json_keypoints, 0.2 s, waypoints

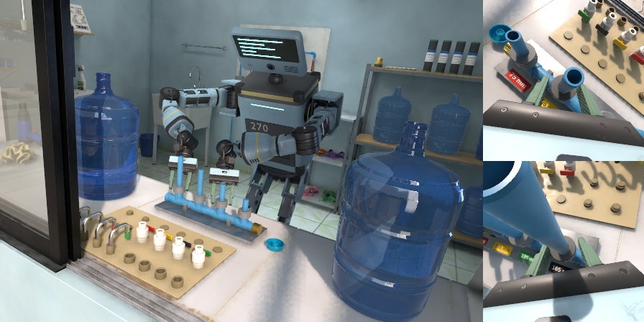R 607 -132 95, 59 32 -74, 48 -88 0, 55. L 606 70 94, 57 33 -75, 50 -86 0, 55. Base. Camera 1599 672 608, -84 -45 -29, -50 86 10
{"right": {"points": [536.1, -170.1, 184.3, 588.8, -99.2, 94.9, 624.6, -164.8, 95.2]}, "left": {"points": [537.2, 29.7, 184.2, 624.7, 37.4, 94.4, 587.1, 101.9, 94.3]}, "base": [0.0, 0.0, 0.000]}

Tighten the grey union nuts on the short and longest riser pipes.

{"right": {"points": [526.9, -141.8, 184.2, 603.0, -104.5, 94.9, 610.2, -159.1, 95.2]}, "left": {"points": [527.2, 57.6, 184.4, 610.0, 42.8, 94.6, 601.3, 96.9, 94.4]}, "base": [0.9, 0.2, -0.001]}
